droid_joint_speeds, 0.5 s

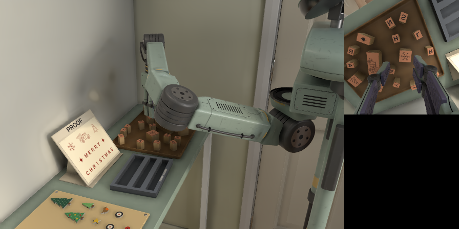R joints -46 106 74 101 71 102 142, 699 -57 130, 0 0 -100, 35 94 0, 45. Torso joints 585. Base. Camera 170 936 633, 38 -82 -42, -91 -42 0

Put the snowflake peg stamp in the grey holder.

[-0.03, -0.11, 0.09, 0.04, 0.12, -0.08, 0.14, 0.64, 0.000, 0.000, 0.000, 0.000]
